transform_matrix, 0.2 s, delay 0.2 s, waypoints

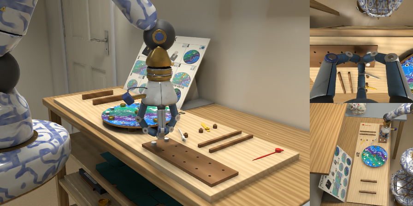R 383 -204 57, 0 1 -100, 49 87 0, 8, tips 0 -11 132, 11 6 132, -11 7 132. Base. Camera -52 -783 355, 57 78 -28, 81 -59 -1
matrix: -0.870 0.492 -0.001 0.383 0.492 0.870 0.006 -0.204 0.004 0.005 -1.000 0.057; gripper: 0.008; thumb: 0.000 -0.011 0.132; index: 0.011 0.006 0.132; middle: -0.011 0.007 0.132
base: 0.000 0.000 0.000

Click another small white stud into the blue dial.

matrix: -0.926 0.376 -0.008 0.380 0.376 0.926 0.008 -0.098 0.010 0.004 -1.000 0.067; gripper: 0.000; thumb: 0.000 0.004 0.120; index: -0.010 -0.006 0.113; middle: 0.009 -0.005 0.114
